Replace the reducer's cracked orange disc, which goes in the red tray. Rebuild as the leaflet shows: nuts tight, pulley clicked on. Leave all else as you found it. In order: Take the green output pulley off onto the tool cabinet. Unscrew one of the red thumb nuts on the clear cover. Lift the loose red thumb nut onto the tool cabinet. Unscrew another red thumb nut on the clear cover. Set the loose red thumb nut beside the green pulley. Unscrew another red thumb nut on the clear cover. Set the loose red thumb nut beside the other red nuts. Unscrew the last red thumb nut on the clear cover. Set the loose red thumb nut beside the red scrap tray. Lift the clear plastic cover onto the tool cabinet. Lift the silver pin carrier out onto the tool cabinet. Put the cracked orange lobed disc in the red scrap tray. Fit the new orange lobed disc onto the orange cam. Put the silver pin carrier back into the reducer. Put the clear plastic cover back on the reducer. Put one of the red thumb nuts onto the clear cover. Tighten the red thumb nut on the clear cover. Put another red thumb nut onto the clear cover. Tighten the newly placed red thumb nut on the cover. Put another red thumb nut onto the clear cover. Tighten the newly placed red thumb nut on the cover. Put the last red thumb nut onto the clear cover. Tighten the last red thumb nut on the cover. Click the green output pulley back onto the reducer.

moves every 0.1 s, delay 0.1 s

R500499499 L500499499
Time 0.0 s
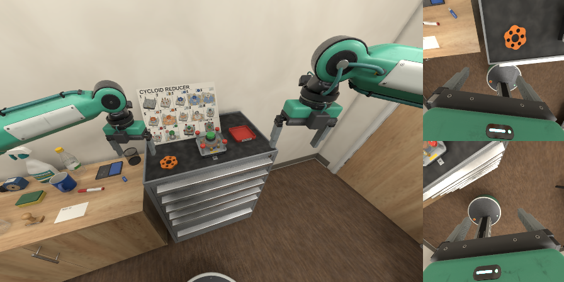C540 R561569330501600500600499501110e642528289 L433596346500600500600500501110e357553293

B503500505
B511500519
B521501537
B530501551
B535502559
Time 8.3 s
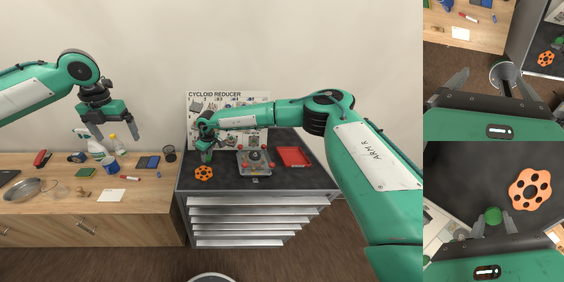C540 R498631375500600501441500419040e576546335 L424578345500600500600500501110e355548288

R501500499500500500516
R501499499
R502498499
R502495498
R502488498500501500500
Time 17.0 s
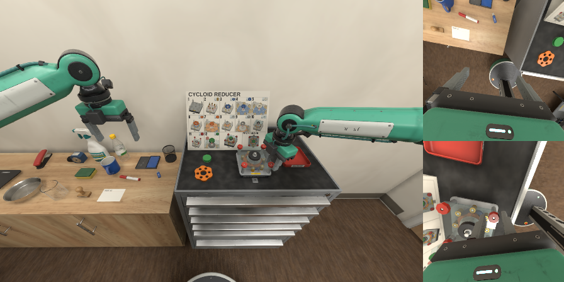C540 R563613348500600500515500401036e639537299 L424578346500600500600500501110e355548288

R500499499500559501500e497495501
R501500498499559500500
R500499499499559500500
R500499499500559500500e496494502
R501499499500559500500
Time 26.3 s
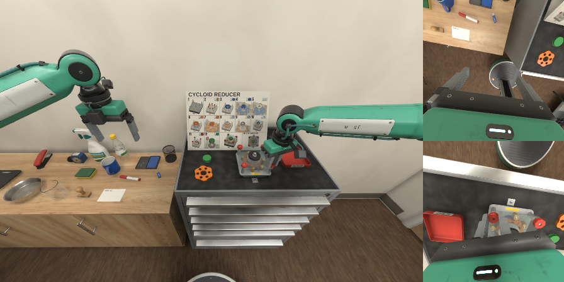C540 R563613348501600499415500447023e638535299 L424578346500600500600500501110e355548288

R499499500501441501500
R499499500501441501500e502506500
R499499500501441501500
R499499499501440501500e500504501
R499499499501440501500
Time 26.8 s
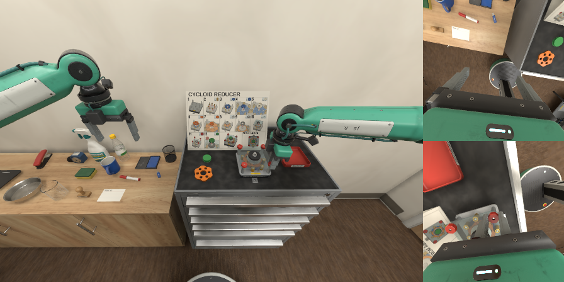C540 R564613348501600500511499401023e639538299 L424578346500600500600500501110e355548288

R499499499501441501500
R499499499501441501500e500504501
R499499499501441501500
R499499499501441501500
R499499499501441501500e500504501
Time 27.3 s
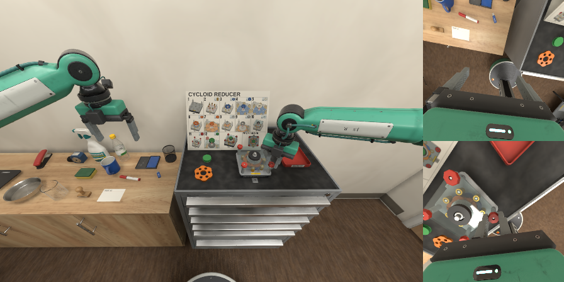C540 R563613348501600499594499467023e639541299 L424578346500600500600500501110e355548288

R499499499501441501500
R500499499501444501500
R500499499501459501500e499501501
R500499499501478500513
R500499499501491500500
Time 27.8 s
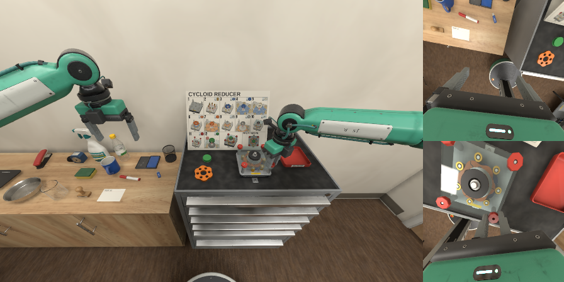C540 R563613348500600500583500555024e640541299 L424578346500600500600500501110e355548288

hold
hold
R500499498500504500500
R500499498499525500500
R500499499499547501500
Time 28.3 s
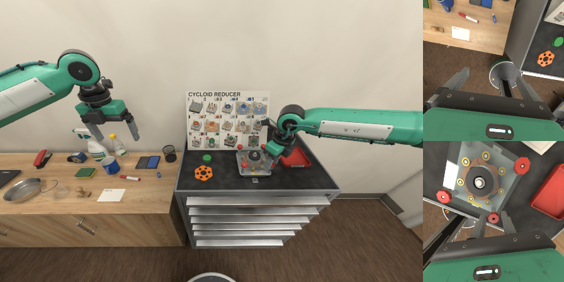C540 R563613348500600500585500553036e640541299 L424578346500600500600500501110e355548288

R500500499500557501500e498497501
R501499499500559500500
R500499499499560500500
R500499499499559500500e497496502
R500499499500559500500
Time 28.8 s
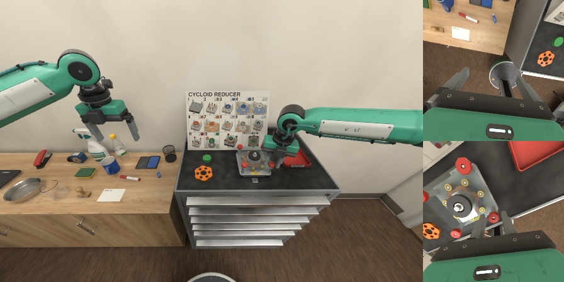C540 R563613348500600500587500450036e639540299 L424578346500600500600500501110e355548288

R500499499500559500500e498495501
R500499499500559500500
R500499499500559500500e498495501
R500499499500559500500
R500499499500559501500e497494501
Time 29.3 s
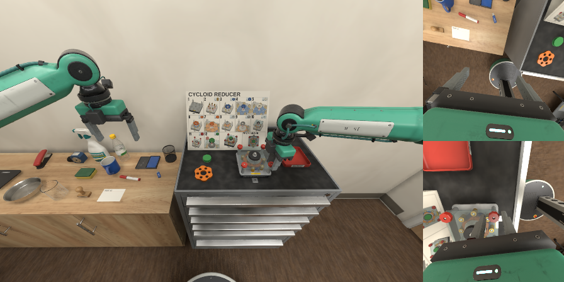C540 R563613348500600500493500400036e639537299 L424578346500600500600500501110e355548288

R501500499500559501500
R501499499499559500500
R500499499499560500500e497495502
R500499499500558500500
R500499498500551500500
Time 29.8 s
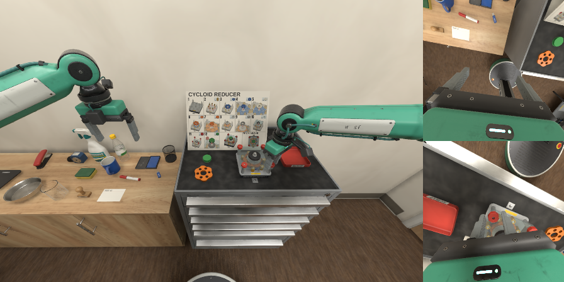C540 R563613348500600500407500463036e638534299 L424578346500600500600500501110e355548288

R500499498500542500500e497495501
R500499499500526500500
R500499499500510500476
hold
R500500499500500500500
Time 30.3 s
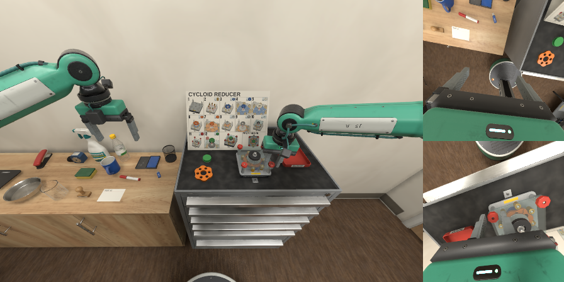C540 R563613348500600500401500515024e637533299 L424578346500600500600500501110e355548288

hold
R500500499500496500500
R500500499500477500500
R500500499500456500500e500504502
R500499499500447500500
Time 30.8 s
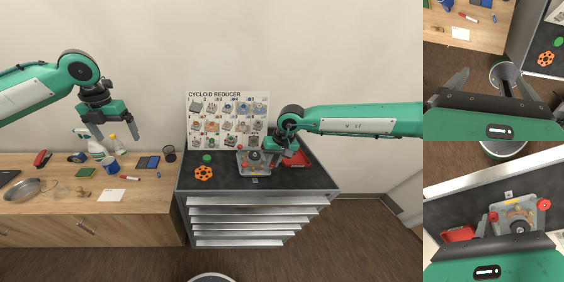C540 R563613348500600500400500491023e638534299 L424578346500600500600500501110e355548288

R500499499501445500500
R500499499501445501500e501506501
R500499499501445500500
R500499499501445500500
R500499499501445500500e500504501
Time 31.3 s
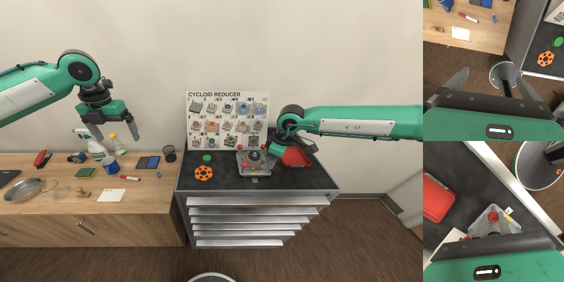C540 R563613348500600500457500410023e639537299 L424578346500600500600500501110e355548288

R500499499501445500500
R500499499501444500500
R500499499501444500500e501504501
R500499500501445500500
R500499500501445500500e501504501
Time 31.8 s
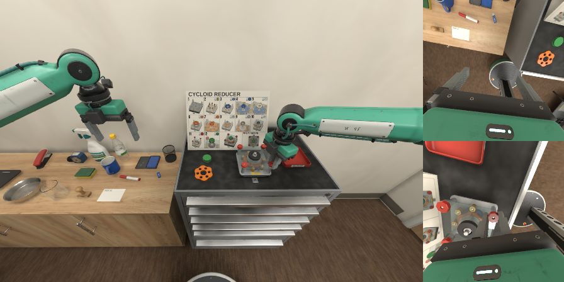C540 R563613348501600500557499418023e639539299 L424578346500600500600500501110e355548288

R500499500501445501500
R500499500501445501500e501503500
R500499500501445500500
R500497500501445500500
R500495499501449500500e501503500
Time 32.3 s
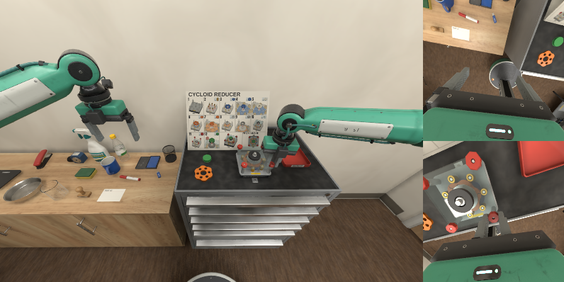C540 R563613348500600500600500508023e640541299 L424578346500600500600500501110e355548288

R500496499501468500500e500500500
R500498499500489500500e499498501
hold
hold
R500489499500508500500
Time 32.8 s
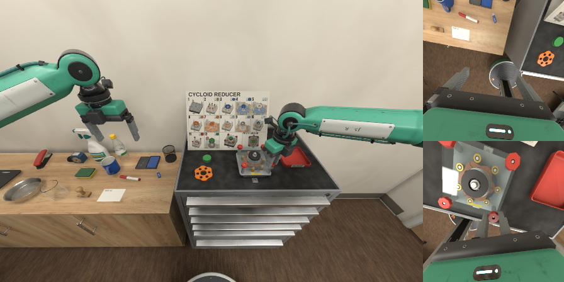C540 R563612348500600500589500546023e640541299 L424578346500600500600500501110e355548288

R503480499500518500500
R511485498500531500500
R520496496500543500500e512500485
R525507495500551501500e513503483
R527513495500555500500e513506483
